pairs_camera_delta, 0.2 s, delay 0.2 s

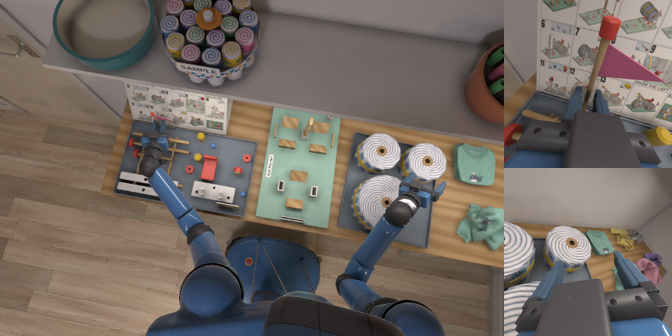R 631 50 1127, 72 -45 54, 68 26 -69, 94. L -381 -181 1285, -2 -80 60, 100 2 5, 24. Base. Camera 1312, 0 -22 -98

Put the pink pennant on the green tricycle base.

R: position x=+0 y=+1 z=+0 | L: position x=+0 y=-2 z=+1 rotation rx=+0.0 ry=-0.1 rz=+0.0 grip=-24
